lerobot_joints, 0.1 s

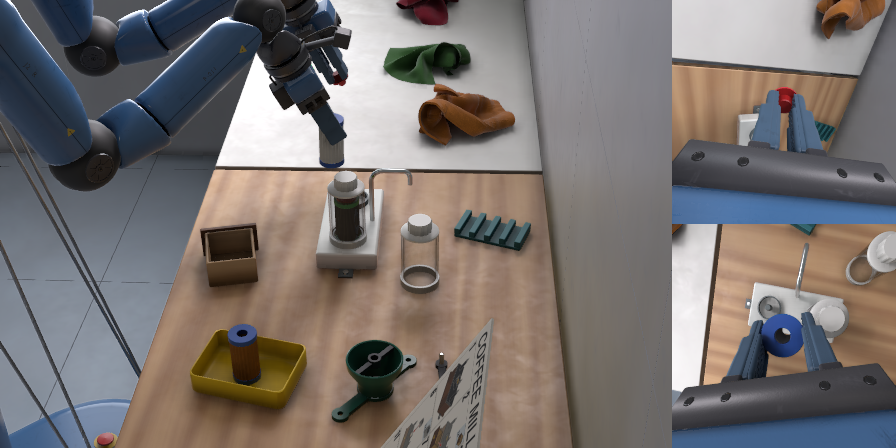R joints -30 16 101 -10 -93 -160, 553 14 1003, 43 6 -90, 13 -99 0, 38. L joints 0 12 104 0 -92 -103, 589 220 992, 42 0 -91, 88 -22 41, 14. Torso joints 768. Base. Camera 386 -1449 1831, 9 82 -57, 99 -14 -4
{"right_j1.pos": -29.9, "right_j2.pos": 15.7, "right_j3.pos": 101.1, "right_j4.pos": -9.6, "right_j5.pos": -92.6, "right_j6.pos": -159.7, "right_grip.pos": 41, "left_j1.pos": 0.5, "left_j2.pos": 12.4, "left_j3.pos": 104.2, "left_j4.pos": 0.0, "left_j5.pos": -91.7, "left_j6.pos": -103.2, "left_grip.pos": 15, "t1.pos": 768.2, "forward.pos": 0.0, "left.pos": 0.0, "turn_left.pos": 0.0}

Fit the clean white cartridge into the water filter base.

{"right_j1.pos": -31.1, "right_j2.pos": 18.4, "right_j3.pos": 88.7, "right_j4.pos": -9.2, "right_j5.pos": -81.8, "right_j6.pos": -159.7, "right_grip.pos": 30, "left_j1.pos": 0.5, "left_j2.pos": 12.4, "left_j3.pos": 104.2, "left_j4.pos": 0.0, "left_j5.pos": -91.7, "left_j6.pos": -103.2, "left_grip.pos": 0, "t1.pos": 768.2, "forward.pos": 0.2, "left.pos": 0.0, "turn_left.pos": 0.0}
